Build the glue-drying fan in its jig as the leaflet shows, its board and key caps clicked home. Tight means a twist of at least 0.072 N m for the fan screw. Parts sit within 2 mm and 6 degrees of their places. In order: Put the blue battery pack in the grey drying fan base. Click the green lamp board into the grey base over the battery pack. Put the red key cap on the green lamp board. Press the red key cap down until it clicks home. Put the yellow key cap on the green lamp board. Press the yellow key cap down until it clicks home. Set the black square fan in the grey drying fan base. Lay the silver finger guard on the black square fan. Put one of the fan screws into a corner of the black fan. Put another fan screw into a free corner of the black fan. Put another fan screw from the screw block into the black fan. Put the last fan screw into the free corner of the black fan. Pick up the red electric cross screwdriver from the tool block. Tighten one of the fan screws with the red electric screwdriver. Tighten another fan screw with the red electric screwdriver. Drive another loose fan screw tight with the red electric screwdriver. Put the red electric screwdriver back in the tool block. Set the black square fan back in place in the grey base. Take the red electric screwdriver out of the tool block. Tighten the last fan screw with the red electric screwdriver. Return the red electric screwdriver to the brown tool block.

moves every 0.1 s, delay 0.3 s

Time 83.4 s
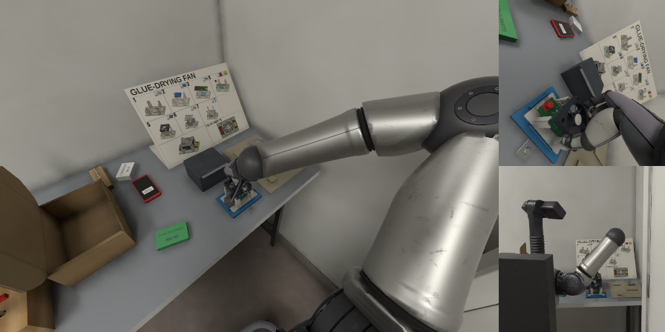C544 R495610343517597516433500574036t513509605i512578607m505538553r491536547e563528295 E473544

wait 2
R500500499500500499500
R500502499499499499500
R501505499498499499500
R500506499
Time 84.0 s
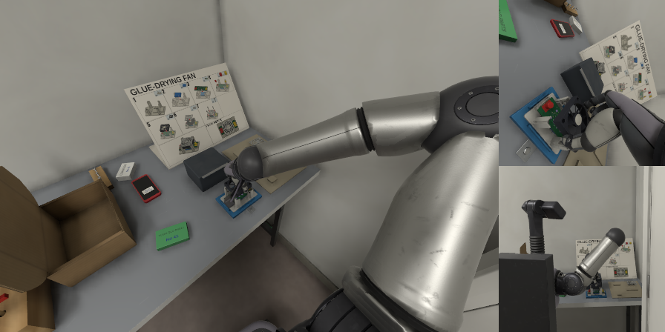C544 R495610343518597516433500574036t512509604i513578607m505538553r491537547e563528295 E473544

R500507499
R499506499t501508500
R499505499
hold
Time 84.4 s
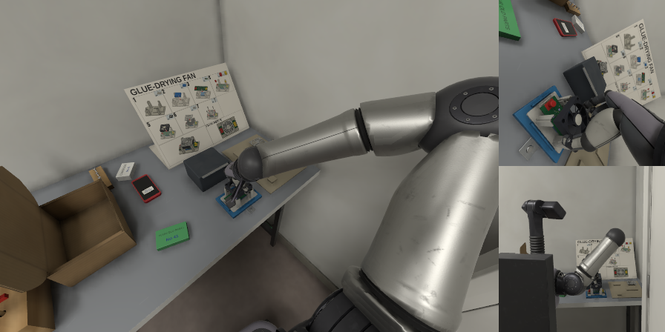C544 R495612342518597514432502574036t512509604i513578607m505538553r491537547e562529296 E473544

hold
R500500499
hold
hold
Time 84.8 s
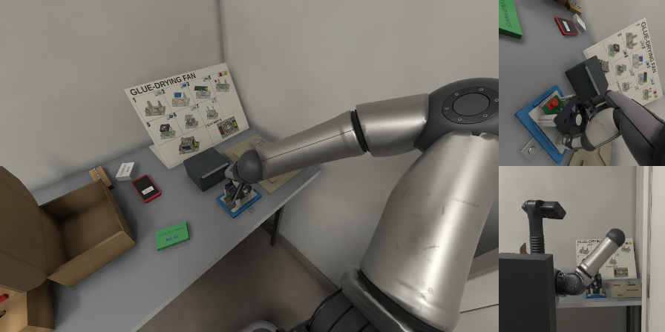C544 R495614342518597514432502574036t512510605i512579607m505538553r491537547e562529296 E473544

R500499500
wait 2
R500499500
hold
R500500500
hold
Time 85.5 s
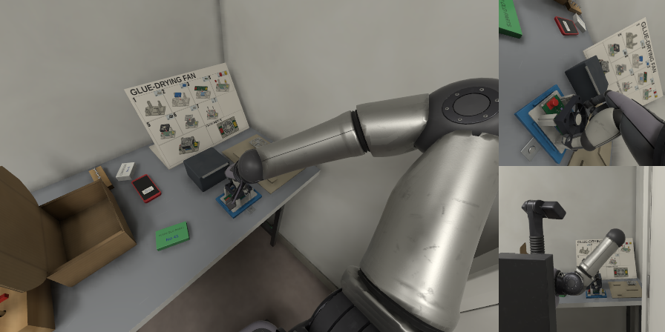C544 R495614343518597514432502574036t512510605i512579607m505538553r491537547e562529296 E473544

R499500499
hold
hold
hold
